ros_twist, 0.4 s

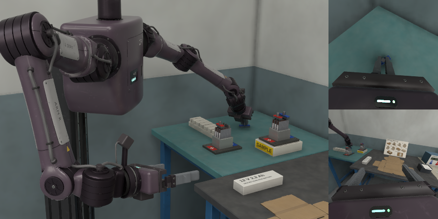R 342 -374 291, 61 78 -14, 79 -58 21, 110. L 435 817 30, 20 66 -72, 96 -29 0, 10. Base. Camera 532 -1297 732, -22 93 -29, 97 23 1

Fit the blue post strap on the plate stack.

right_twist: {linear: {x: 0.000, y: 0.001, z: 0.000}, angular: {x: 0.00, y: 0.00, z: 0.00}}
right_gripper: {position: 0.110}
left_twist: {linear: {x: -0.001, y: -0.008, z: 0.146}, angular: {x: -0.01, y: 0.00, z: -0.03}}
left_gripper: {position: 0.000}
cmd_vel: {linear: {x: 0.000, y: 0.000}, angular: {z: 0.000}}
